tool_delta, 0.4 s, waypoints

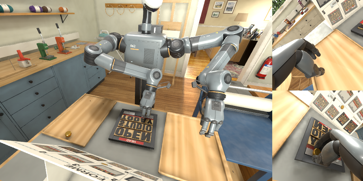R 81 493 512, 3 100 6, -44 7 -90, 21, tips 16 28 123, 25 66 124, 6 65 125, -14 42 56. L 306 425 358, 0 100 0, 31 0 95, 39, tips 16 -18 124, 26 -74 125, 6 -75 125, -13 -40 66. Base. Camera 538, 1 55 84, 100 -2 0

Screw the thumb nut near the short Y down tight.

R500499498500493401510t500493500i500506501m500507500r500500501 L501500500500500500499t500500500i500500500m500500500r500500500 B500500500
